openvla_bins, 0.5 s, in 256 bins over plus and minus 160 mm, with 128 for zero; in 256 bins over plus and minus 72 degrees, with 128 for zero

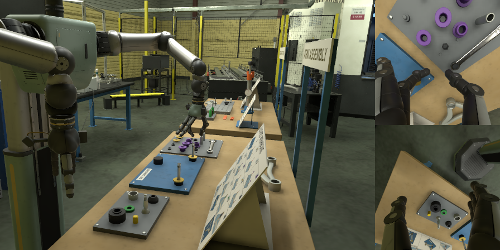R -326 147 811, -4 97 25, -45 -24 86, 126, tips 0 -75 145, 23 74 147, 0 74 147, -23 74 147. L 46 40 1471, -4 97 23, 86 -9 50, 30, tips 0 24 145, 23 -96 135, 0 -23 147, -23 -100 131. Base. Camera 499, 3 -97 -24

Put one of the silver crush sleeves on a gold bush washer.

128 128 128 128 128 128 255 128 128 128 128 128 128 128 128 128 128 128 128 147 115 214 129 126 128 60 128 128 128 128 128 128 128 128 128 128 128 128 128 128 128
